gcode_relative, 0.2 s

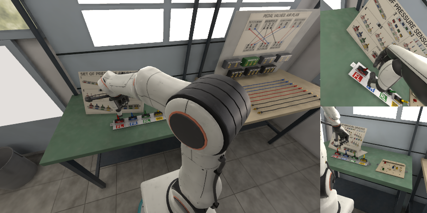R 564 230 958, -13 -2 -99, 99 8 -13, 9, tips 24 45 155, 25 88 157, 9 61 105, -14 57 94, -31 55 85. Base. Camera 19 133 1492, 68 -21 -70, -30 -95 0

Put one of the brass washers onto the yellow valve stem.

G91 G1 X-3.4 Y-41.5 Z12.9 A0.3 B-0.7 C-0.4 S9.2
